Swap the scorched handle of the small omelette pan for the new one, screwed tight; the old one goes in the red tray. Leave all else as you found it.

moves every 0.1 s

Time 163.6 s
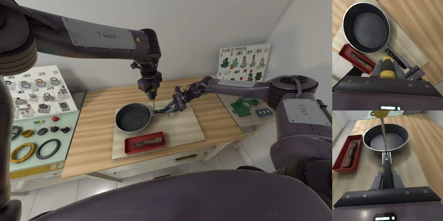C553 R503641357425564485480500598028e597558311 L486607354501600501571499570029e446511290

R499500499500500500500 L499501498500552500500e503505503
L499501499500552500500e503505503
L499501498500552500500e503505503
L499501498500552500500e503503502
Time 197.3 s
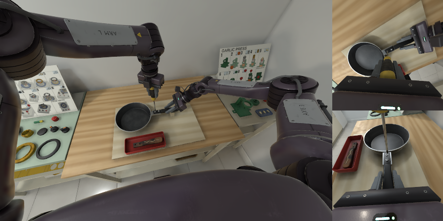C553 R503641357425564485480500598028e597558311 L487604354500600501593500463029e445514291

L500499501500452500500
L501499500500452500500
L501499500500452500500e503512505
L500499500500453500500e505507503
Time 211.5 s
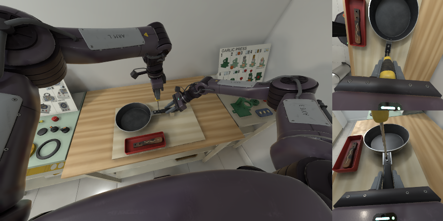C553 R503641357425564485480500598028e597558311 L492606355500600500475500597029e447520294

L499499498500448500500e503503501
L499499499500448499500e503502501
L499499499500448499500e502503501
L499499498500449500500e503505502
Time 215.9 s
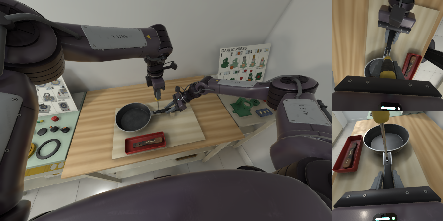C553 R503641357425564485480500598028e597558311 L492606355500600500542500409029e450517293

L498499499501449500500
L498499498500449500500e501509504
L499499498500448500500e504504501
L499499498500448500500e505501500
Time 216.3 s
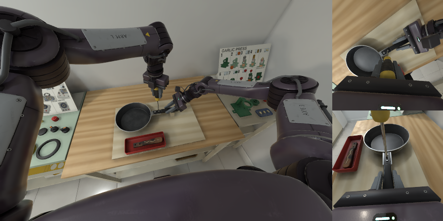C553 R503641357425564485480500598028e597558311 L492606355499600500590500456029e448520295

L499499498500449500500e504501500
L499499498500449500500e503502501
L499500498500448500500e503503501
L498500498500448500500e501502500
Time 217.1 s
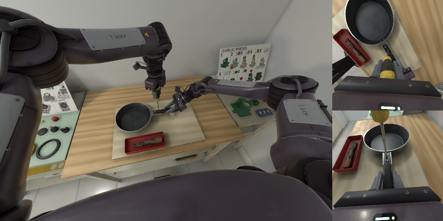C553 R503641357425564485480500598028e597558311 L492606355500600500533500594029e448520295

L499499498500448500500e502502500
L499499498500448500500e502503501
L499499498500448500500e502502501
L499499498500448500500e503501500
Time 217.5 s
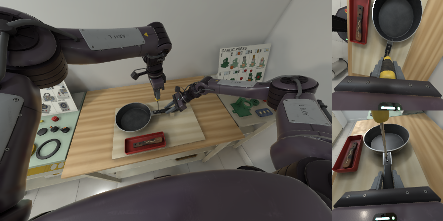C553 R503641357425564485480500598028e597558311 L492606355500600500456500590029e447520295

L499499498500448500500e503501500
L500499498500449500500e502502500
L500499499501449500500e502503501
L499500498500448500500e502503501
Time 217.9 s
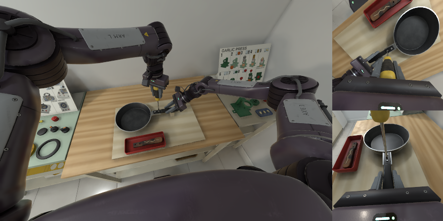C553 R503641357425564485480500598028e597558311 L492605355500600501405500533029e447520295

L499500498500451499500e502504502
L499503498500470499500
L499505498500494500500
L499504499500520500500
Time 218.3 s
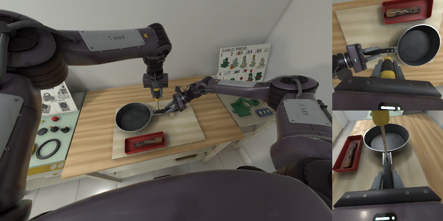C553 R503641357425564485480500598028e597558311 L492607355500600501400500503029e447521295

L499502498500541500500
L499502498500551500500
L499502498500553500500
L499501498500553500500
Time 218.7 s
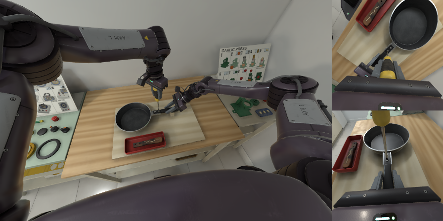C553 R503641357425564485480500598028e597558311 L492607355501600500429500570029e448518294

L499501498500553500500
L499501498500552501500
L499501498500552501500e507499499
L499501498500553500500e504504502
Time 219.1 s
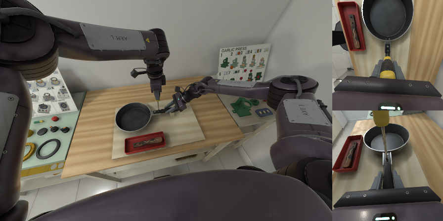C553 R503641357425564485480500598028e597558311 L492607355500600500500500600029e450514292

L499501498500552500500e504504502
L499501498500552500500e504504502
L499501498500553500500e504505503
L499501498500553500500e505504502
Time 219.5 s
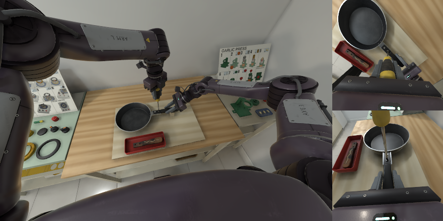C553 R503641357425564485480500598028e597558311 L492607355500600500571500570029e450515292

L499501498500552500500e505503501
L499501498500552501500e504505502
L499501498500552501500e504504502
L499501498500552500500e504502501
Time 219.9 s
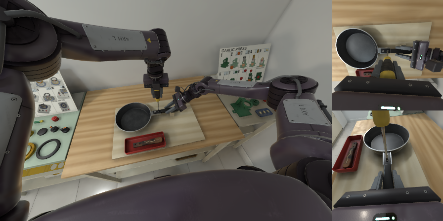C553 R503641357425564485480500598028e597558311 L492607355500600500600500499029e451515292

L498501498500552500500e503504502
L499501498500552500500e504504502
L499501498500552501500e504504502
L499501498500553501500
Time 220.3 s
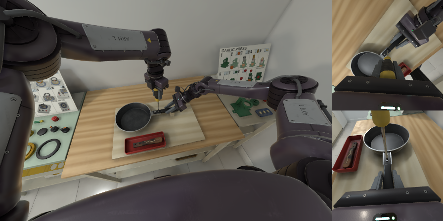C553 R503641357425564485480500598028e597558311 L492607355499600500576501435029e451515292

L498501498500552500500e503502501
L498501498500552500500e501505503
L498501498500552500500e503504502
L499501498500552500500e504502501
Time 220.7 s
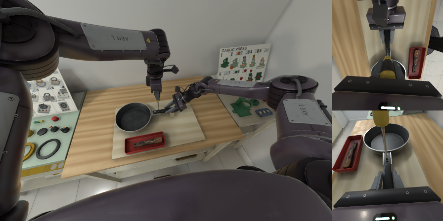C553 R503641357425564485480500598028e597558311 L492607355500600500497501400029e451514292

L499501498500549501500e504503501
L499501498500530501500
L499501498500510500500
hold
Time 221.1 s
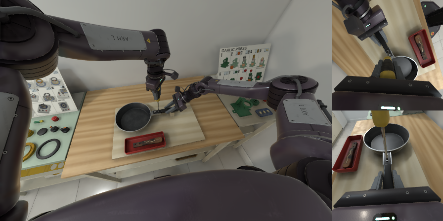C553 R503641357425564485480500598028e597558311 L492607355500600501461501408029e451514292

hold
L499498498
L499495498500496500500
L499494499500478500500
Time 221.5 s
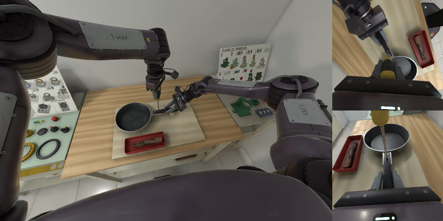C553 R503641357425564485480500598028e597558311 L492606355500600501463501407029e451513291

L499496499500458500500
L499499499500450500500
L499499499500448500500
L498499498500448500500
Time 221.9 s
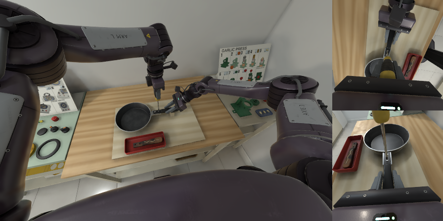C553 R503641357425564485480500598028e597558311 L492606355499600500532500405029e449518294

L498500498501449500500e501509504
L499500498501449500500e503504502
L499499498500448500500e505502501
L499499499500448500500e505502501
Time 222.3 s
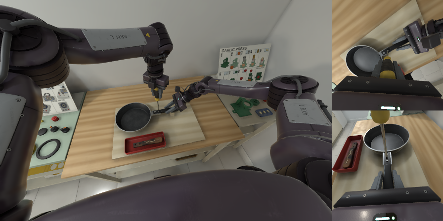C553 R503641357425564485480500598028e597558311 L492606355499600500594501465029e448520295

L499499499500448500500e504503501
L499499498500448500500e503502500
L498499498500448500500e501501499
L498499498500448500500e503503501
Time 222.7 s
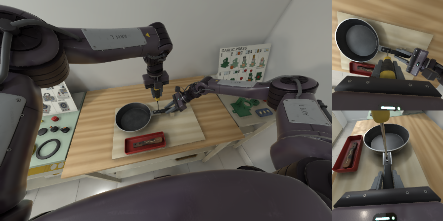C553 R503641357424564485480500598028e597558311 L492606355500600500594501534029e448520294

L499499498500449500500e502503501
L499499498500449500500e501502500
L499499498500448500500e502501500
L499499498500448500500e503503501
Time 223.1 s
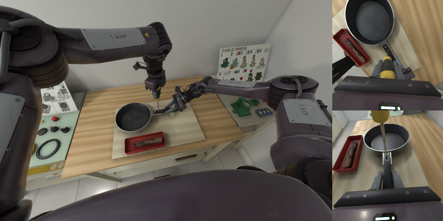C553 R503641357425564485480500598028e597558311 L492606355500600500533500594029e448520295

L499499498500448500500e502503501
L499500498500448500500e502501500
L499500498500448500500e502501500
L500499498500448500500e502502500
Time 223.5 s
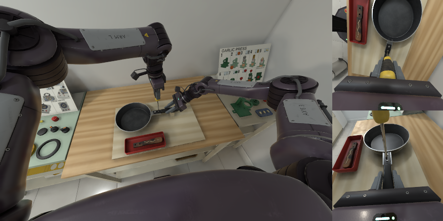C553 R503641357425564485480500598028e597558311 L492606355500600500456500590029e448520295

L500499498500448500500e501503500
L499499498500448500500e503503501
L499499498500449500500e501504501
L499499498501448500500e501503501
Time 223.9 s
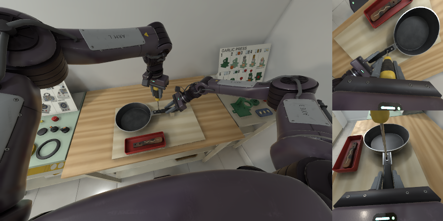C553 R503641357425564485480500598028e597558311 L492606355500600500405500532029e447521295

L499500498500452500500
L499503498500470499500
L499506499500493499500
L499504499500521500500
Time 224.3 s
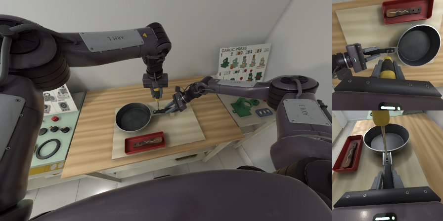C553 R503641357425564485480500598028e597558311 L492607355501600500400501502029e446523296

L499502498500542500500e508491497
L499502497500551500500
L499502498500553500500
L499501498500553501500
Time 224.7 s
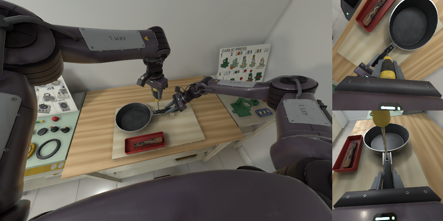C553 R503641357425564485480500598028e597558311 L492607355501600500429501570029e448518294

L499501498500552501500
L499501498500552500500
L499501498500553500500e506499499
L499501498500553500500e505503501
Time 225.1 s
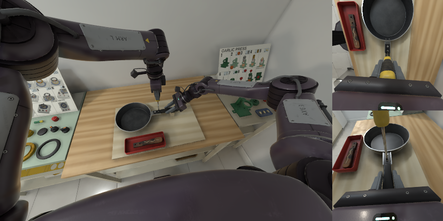C553 R503641357425564485480500598028e597558311 L492607355501600500500500600029e450514292

L499501498500552500500e504505502
L499501498500552500500e504504502
L499501498500553501500e505504502
L499501498500553501500e505505502
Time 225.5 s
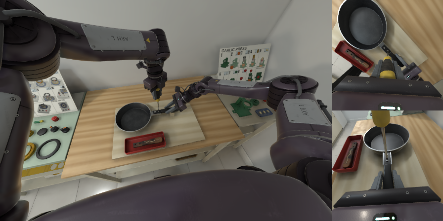C553 R503641357425564485480500598028e597558311 L492607355500600500571500570029e451515292

L499501498500552500500e504505502
L498501498500552500500e504503502
L499501498500553500500e504504502
L499501498500553501500e505503501
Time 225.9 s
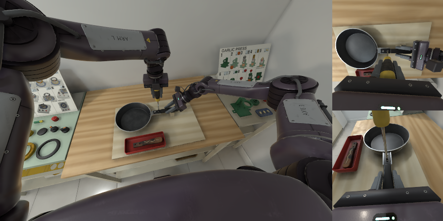C553 R503641357425564485480500598028e597558311 L492607355500600500600500498029e451515292

L499501498500552501500e505503501
L498501498500552500500e503503502
L498501498500552500500e503503502
L499501498500552501500e504504502
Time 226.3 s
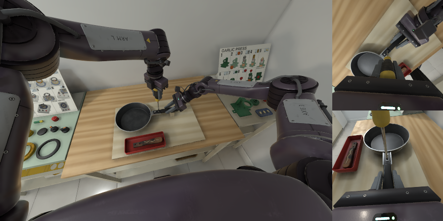C553 R503641357425564485480500598028e597558311 L492607355500600501569500428029e451515292

L499501498500552501500e505503501
L499501498500552501500e505502501
L498501498500552500500e503503502
L498501498500552500500e503503502
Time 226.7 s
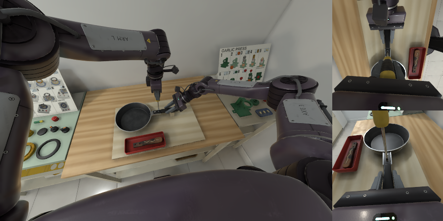C553 R503641357425564485480500598028e597558311 L492607355500600501507501400029e451514292

L499501498500549500500
L499501498500531500500
hold
hold
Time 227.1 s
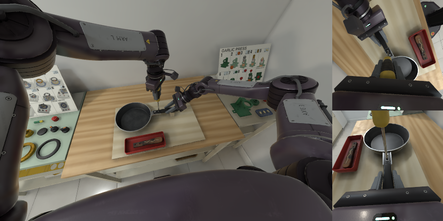C553 R503641357425564485480500598028e597558311 L492607355500600501461501408029e451513291

hold
L499498498
L499495498500496500500
L499494499500478500500
L499496499500458500500
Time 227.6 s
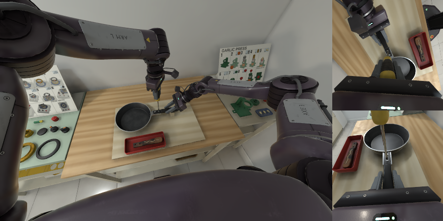C553 R503641357425564485480500598028e597558311 L492606355500600501475501403029e451513291

L499499499500449500500
L499500499500449500500
L499499499500449500500
L498499498500448500500
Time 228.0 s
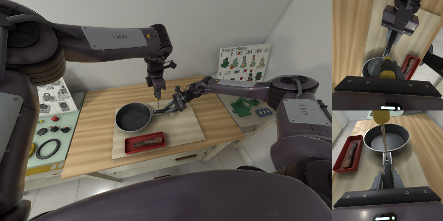C553 R503641357425564485480500598028e597558311 L492606355499600500541500409029e449519294

L498499498500448500500e501509504
L499499498500449500500e504505502
L499499498501449500500e505501501
L499500498501448500500e505501501
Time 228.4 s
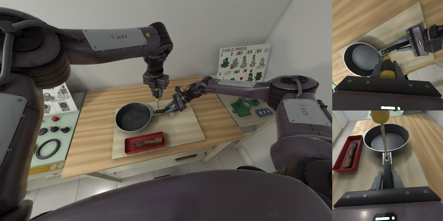C553 R503641357425564485480500598028e597558311 L492606355499600500597501475029e448520295

L499499498500448500500e504503501
L499499498500448500500e503503501
L499499498500448500500e503501500
L499499498500448500500e501501499
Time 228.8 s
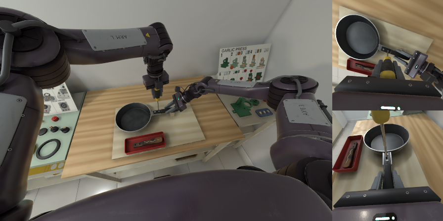C553 R503641357425564485480500598028e597558311 L492606355500600500586501551029e448520295

L499499498500448500500e501503500
L498499498500448500500e502503501
L499500498500449500500e503503501
L499500498500448500500e502501500
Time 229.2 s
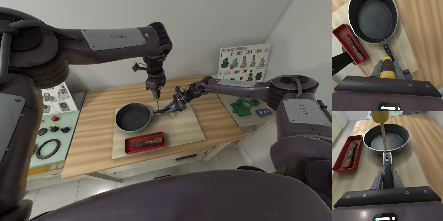C553 R503641357425564485480500598028e597558311 L492606355500600500524500597029e448521295

L499499498500448500500e502501500
L499498498500448500500e501502500
L499499498500448499500e502502501
L499500498500448500500e502501500
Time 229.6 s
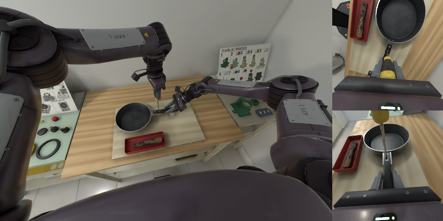C553 R503641357425564485480500598028e597558311 L492606355500600500456500590029e447520295

L499499498500448500500e503502501
L500499498500448500500e502503501
L500499499501448500500e502503501
L499500499501452500500e502505502
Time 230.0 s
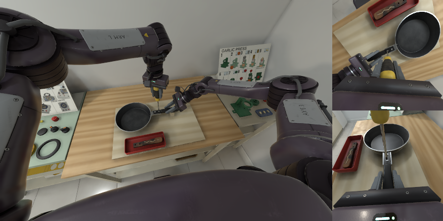C553 R503641357425564485480500598028e597558311 L492606355500600501403500522029e447521295

L499504498500470499500
L499506498500493499500
L499504498500521500500
L499503498500542500500
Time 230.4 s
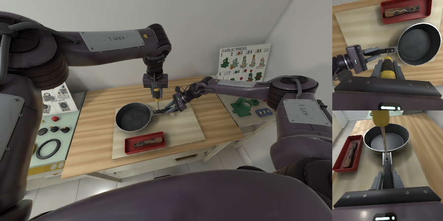C553 R503641357425564485480500598028e597558311 L492607355501600501400500510029e447521295

L499503498500551500500
L499503498500553500500
L499502498500553500500e511489495
L499502498500553501500
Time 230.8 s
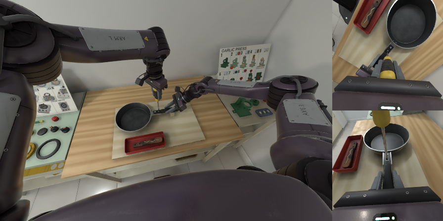C553 R503641357425564485480500598028e597558311 L492607355501600500428501570029e449517293

L499502498500553501500e509497498
L499502498500553500500e505502501
L499502498500553500500e504504502
L499502498500553500500e504505503
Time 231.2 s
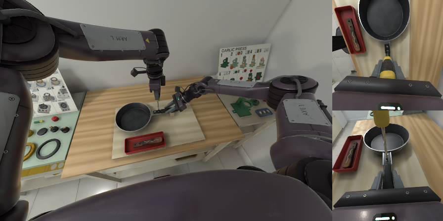C553 R503641357425564485480500598028e597558311 L492607355501600500499500600029e450515292

L499502498500553501500e504505502
L499502498500553501500e504505502
L499503498500553500500e504505502
L498503498500553500500e504503501
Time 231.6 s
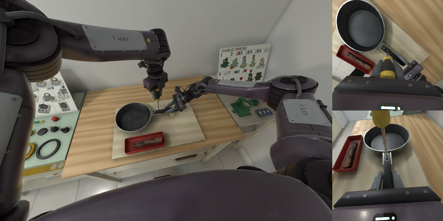C553 R503641357425564485480500598028e597558311 L492607355500600500577500563029e451515293

L499503498500553500500e504503501
L499503498500553501500e505504502
L499503498500553501500e505504502
L499503498500553500500e503504502
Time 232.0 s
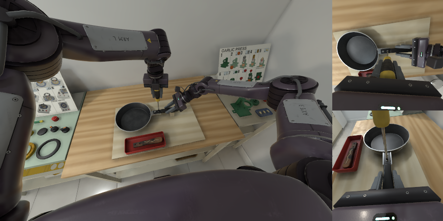C553 R503641357425564485481500598028e597558311 L492607355500600500599500489029e451515292

L498503498500553500500e503502501
L499503498500553500500e503504502
L499503498500553501500e503504502
L499503498500553500500e503502501
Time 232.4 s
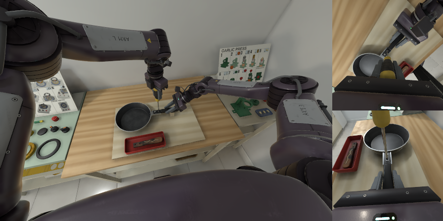C553 R503641357425564485481500598028e597558311 L492607355499600500563501422029e451515293

L499503498500554500500e501503501
L499503498500554500500e502503501
L499503498500554500500e503502501
L499503498500550500500e502502501
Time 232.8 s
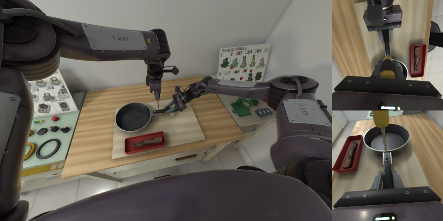C553 R503641357424564485481500598028e597558311 L492607355500600500489500401029e451514292

L499503498500532500500
L499503498500513500500
hold
hold
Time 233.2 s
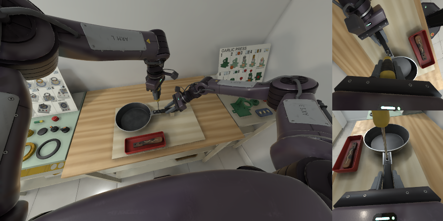C553 R503641357424564485481500598028e597558311 L492607355500600501463501407029e451514292

L500498499
L500495499500498500500
L500494499500480500500
L499494498500459500500
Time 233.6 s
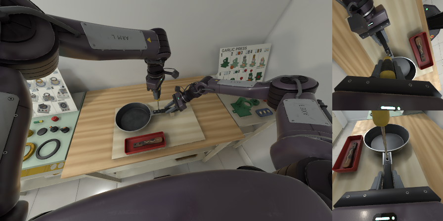C553 R503640357425564484480500598028e597558311 L492606355500600501475500403029e451514291

L498498497500450500500
L499499498501449500500
L499499499500449500500
L498499499500448500500e501511505
